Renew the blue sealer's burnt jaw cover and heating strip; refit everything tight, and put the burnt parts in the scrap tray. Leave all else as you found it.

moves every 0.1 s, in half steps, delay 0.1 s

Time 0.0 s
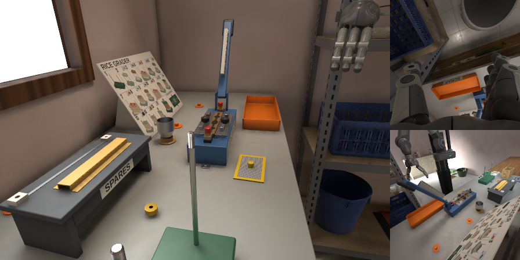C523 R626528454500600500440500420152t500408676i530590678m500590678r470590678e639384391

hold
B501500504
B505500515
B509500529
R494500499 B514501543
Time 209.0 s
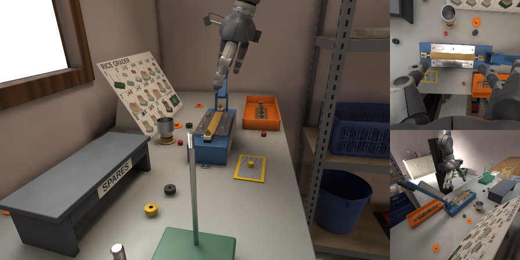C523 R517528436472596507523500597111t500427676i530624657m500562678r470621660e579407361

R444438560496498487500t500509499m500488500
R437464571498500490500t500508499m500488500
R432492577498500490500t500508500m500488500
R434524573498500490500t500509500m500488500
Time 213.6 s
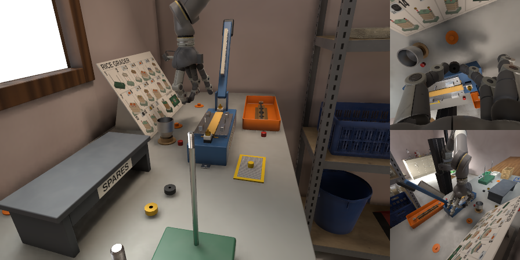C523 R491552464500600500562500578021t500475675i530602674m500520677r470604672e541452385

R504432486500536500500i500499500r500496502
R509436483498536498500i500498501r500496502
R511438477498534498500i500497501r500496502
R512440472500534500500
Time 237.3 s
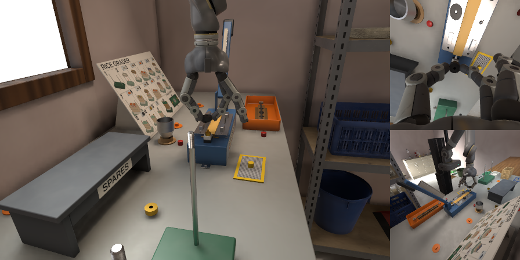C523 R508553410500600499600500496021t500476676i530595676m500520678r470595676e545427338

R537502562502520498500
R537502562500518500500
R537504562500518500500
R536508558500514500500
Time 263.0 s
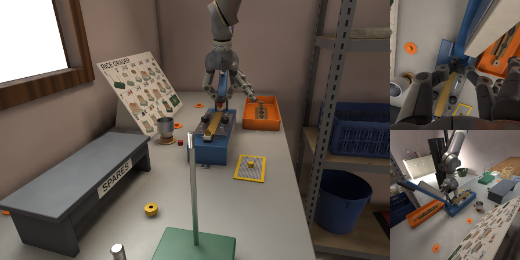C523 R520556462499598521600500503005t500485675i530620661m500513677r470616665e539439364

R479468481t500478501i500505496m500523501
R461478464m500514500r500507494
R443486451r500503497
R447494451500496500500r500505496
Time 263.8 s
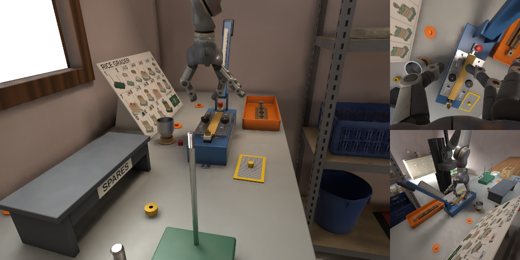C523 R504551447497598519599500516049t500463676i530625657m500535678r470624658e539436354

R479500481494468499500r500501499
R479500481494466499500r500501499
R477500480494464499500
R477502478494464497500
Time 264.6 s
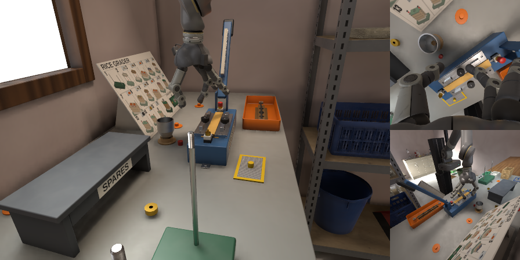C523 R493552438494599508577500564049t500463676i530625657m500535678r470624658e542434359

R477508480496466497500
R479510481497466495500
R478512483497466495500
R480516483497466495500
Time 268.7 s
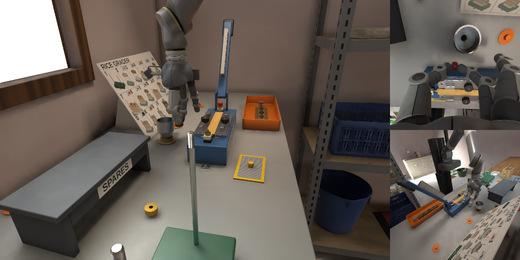C523 R485562428499600500525500597012t500481675i530596676m500516677r470603673e539440364

R508470487500528498500
R510470485498534498500i500499500r500496502
R512472486498538500500
R515476484500538500500
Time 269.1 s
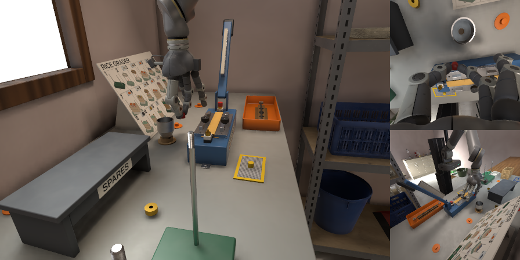C523 R488554425500600500550501587012t500481675i530594676m500516677r470599675e541435358

R517478480500536500500r500498501
R518482476500536500500
R522486477500536498500
R520490475500536498500
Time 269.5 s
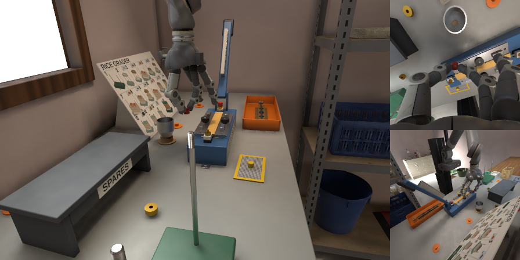C523 R492550420499600500572500569012t500481675i530594676m500516677r470597676e543430351

R520496473498536500500
R522498475498536500500
R522500475500536498500
R522502473500536498500
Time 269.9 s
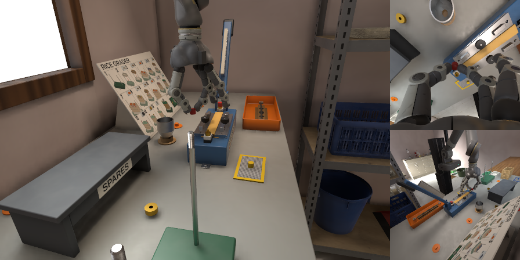C523 R497549414500600500589500546012t500481675i530594676m500516677r470597676e545428345

R522502473500536500500
R524502475500536500500
R522502473500536500500
R520504473498534498500
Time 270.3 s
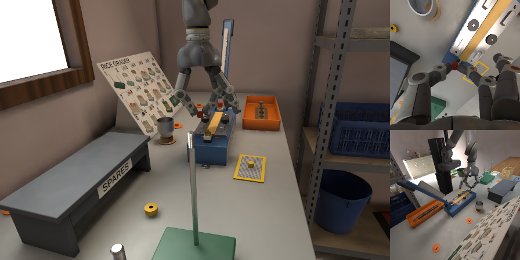C523 R502550408499600500598501519012t500481675i530594676m500516677r470597676e546426338

R520508475498528498500
R519512479500518498500
R512520486500508500500
R505524495
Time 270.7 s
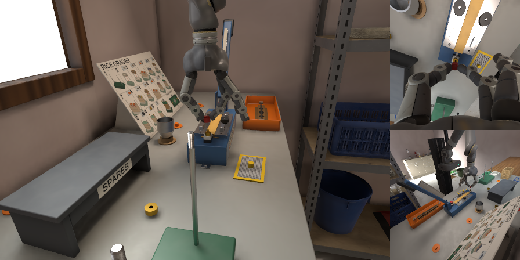C523 R506553403500600500600500504012t500481675i530594676m500516677r470597676e546426334

R502516498
R500504500500500500500
hold
R500500500
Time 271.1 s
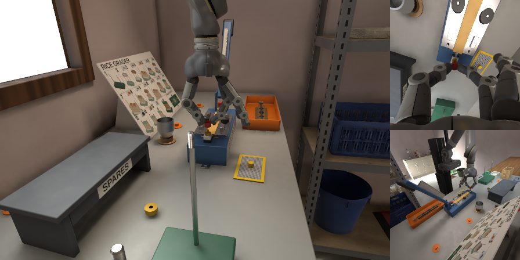C523 R506555403500600500600500503012t500481675i530594676m500516677r470597676e546427334

hold
hold
hold
R502504500501500508500
R504506501500502516500
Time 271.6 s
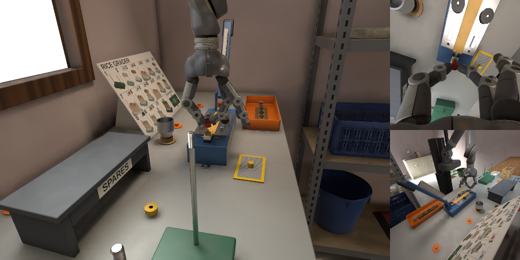C523 R506555403499600500600501503012t500481675i530594676m500516677r470597676e546427334

R504502501500502512500
hold
R498506498
R500514500
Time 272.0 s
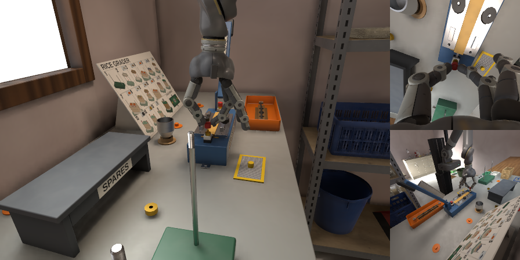C523 R506556403492600500600508503012t500481675i530594676m500516677r470597676e548424336

R502514502
R500510500
R500506500
hold
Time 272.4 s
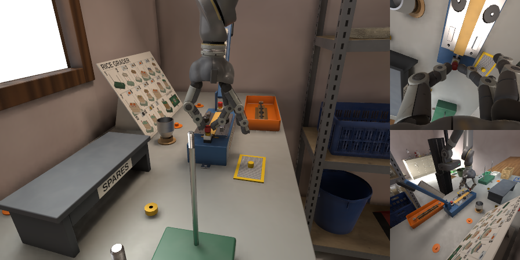C523 R506558403492600500600508503012t500481675i530594676m500516677r470597676e547425337

hold
hold
hold
R498500500499500492500t500503499m500495498
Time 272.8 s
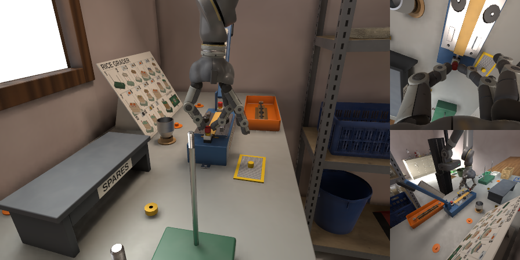C523 R506559403492600500600508503012t500481675i530594676m500516677r470597676e547425337

R498498500500500484500t500501500m500499500
Rt500499500m500502500
R500498500501500496500t500497500m500503500
R502492502t500496500m500504500
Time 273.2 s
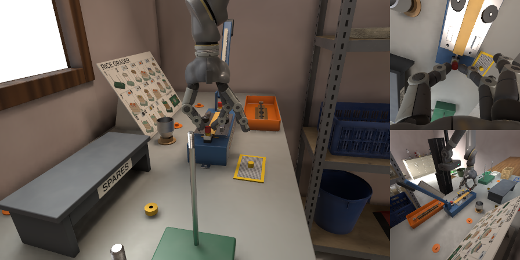C523 R506558403500600500600500503015t500479676i530594676m500518677r470597676e544428335

R500488500
R496484497t500497500i500509496m500503500r500508496
R496486499i500519490m500502500r500516490
R496492499i500520489m500502501r500516490
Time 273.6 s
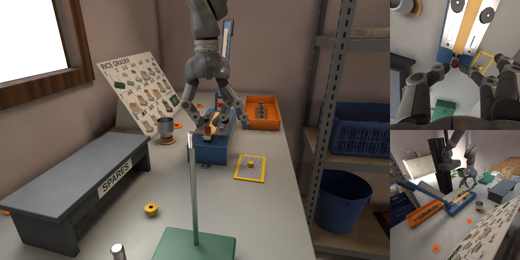C523 R506555403500600500600500502022t500476676i530603672m500521677r470604672e545427334

Rt500499500i500517489r500516489
Ri500512491r500513490
Ri500508493m500501500r500510492
Rt500504500i500506495m500495500r500507494
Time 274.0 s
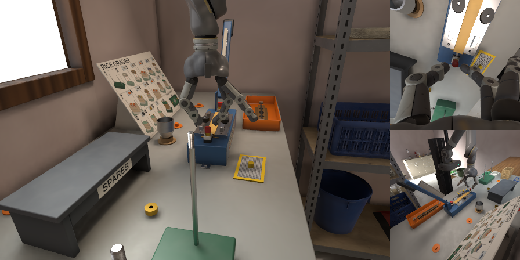C523 R506555403500600500600500503025t500475676i530621660m500523678r470621660e545427334

Rt500505500m500494500
R500498500t500505500
Rt500505500m500494500
R500502500t500505500m500494500
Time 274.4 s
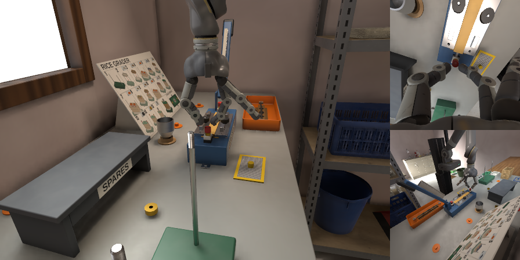C523 R505555403500600500600500502014t500480676i530623659m500517678r470625657e545427334

Rt500505500m500494500
R500506500t500505500m500494500
R500508500t500505500m500494500
R500512500t500505500
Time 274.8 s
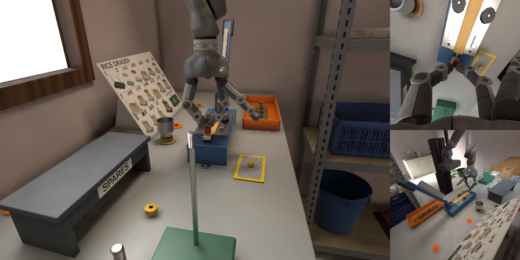C523 R506556403500600500600500502002t500485676i530623658m500510679r470625657e545428334

R500514500t500505500m500499500
R498520500t500502499m500495498r500500501
R496524499t500503498i500499500m500492497r500497503
R496524499i500499501r500495504
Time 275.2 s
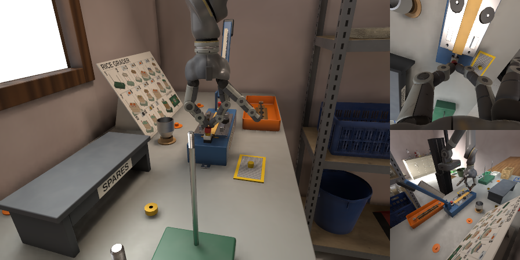C523 R506557403500600500600500502000t500489676i530623659m500510677r470625656e544428334

R494526499i500499501r500496503
Ri500501499
R492526499
hold
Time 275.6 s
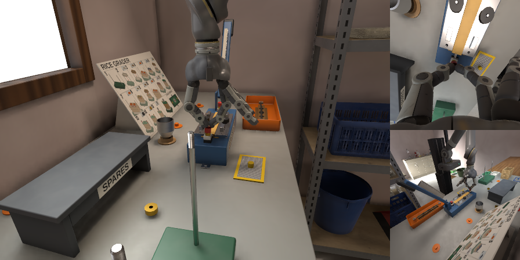C523 R506557403500600500600500502000t500488675i530621660m500509676r470616665e544429335

Ri500499501r500505496
Rt500503499i500497502
Ri500498501
R494530499
R494532499i500499500
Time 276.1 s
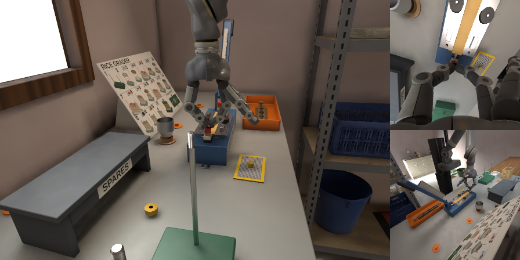C523 R506557403500600500600500502000t500488675i530618662m500510676r470619662e544429335

R494532499
hold
hold
R492512499t500499500i500501500m500495500r500502498
R492490497t500487501i500503498m500510502r500504497
